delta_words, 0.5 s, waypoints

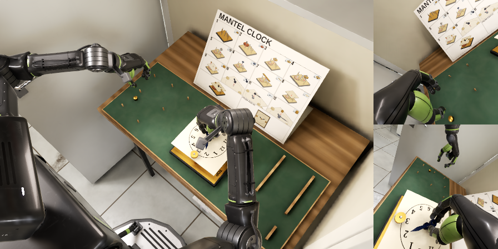R 0 871 464, 1 100 1, -58 0 81, 12, tips 15 34 124, 23 61 125, 6 61 125, -10 41 62, -22 40 56. L -237 874 687, 0 100 0, -67 0 -74, 35, tips 15 -22 124, 24 -72 125, 6 -72 125, -10 -40 66, -21 -39 60. Base. Camera 1007, -7 87 49, 100 8 0

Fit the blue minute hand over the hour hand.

R right 1 down 10 near 1 tipaway 0 close 12t500502500i500498499m500499500r500500500l500500500 L right 0t500500500r500500500l500500500
